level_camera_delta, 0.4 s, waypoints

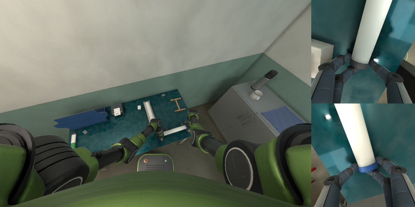R 316 1038 331, -3 100 7, -8 -7 99, 26, tips 0 -19 148, 12 37 152, -12 11 147. L 34 1038 245, -1 100 4, 49 4 -87, 25, tips 0 20 148, 12 -35 151, -12 -9 147. Base. Camera 1060, 0 86 51, 100 0 0

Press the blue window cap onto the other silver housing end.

R501501500500500500499t500499500i500501500m500501500 L498500500500500500499t500501500i500499500m500499500 B500500500
